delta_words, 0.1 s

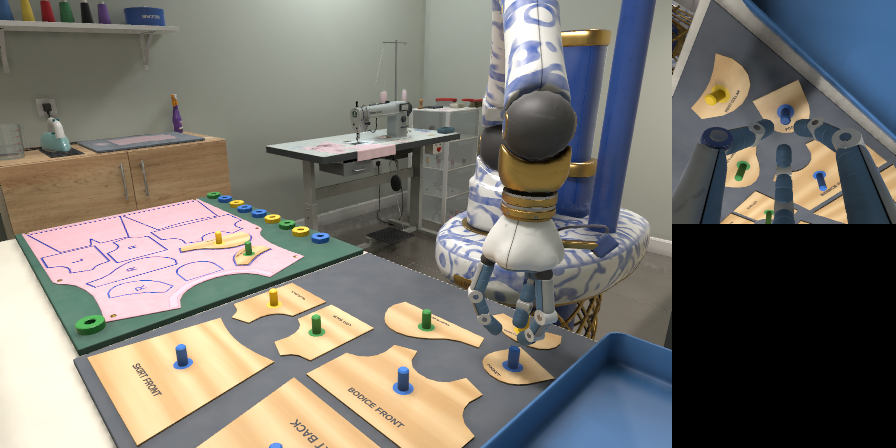R 218 315 517, -1 100 1, -67 0 -74, 26, tips 0 -21 146, 18 11 147, -18 10 147. Base. Camera 386, -1 32 95, 100 3 0

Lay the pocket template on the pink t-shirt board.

R right 2 down 2 near 2 tipaway 0 open 1t500501500i500500500m500500500 B500500500
